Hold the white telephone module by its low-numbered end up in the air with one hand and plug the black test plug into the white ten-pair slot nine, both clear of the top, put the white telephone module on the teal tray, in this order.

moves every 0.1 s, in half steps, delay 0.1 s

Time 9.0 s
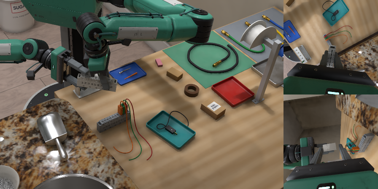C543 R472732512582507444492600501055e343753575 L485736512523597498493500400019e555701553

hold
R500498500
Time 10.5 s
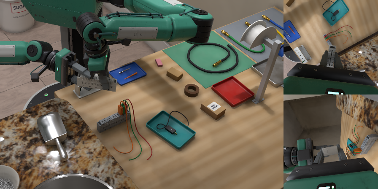C543 R474732511582507444492600501040e344753575 L485736512523597498493500400019e555701553

hold
hold
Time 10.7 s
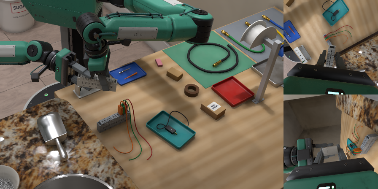C543 R474732511582508444491600501040e344753575 L485736512523597499493500400043e555701553

L507494501
R499498501 L523492502e518488516
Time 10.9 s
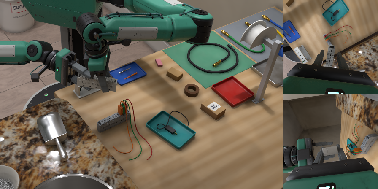C543 R474732511582508444491600501040e344753575 L485736512523597499493500400044e555701553

R499498501 L551492500497502500500e539474538
L585492498496504499500e555466558
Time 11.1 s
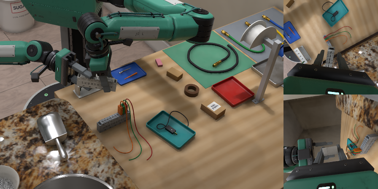C543 R474732511582508444491600501040e344753575 L488735512523597498492500400044e559698557

L610500497492516490500e566486567
L620516498483536480500e570516571
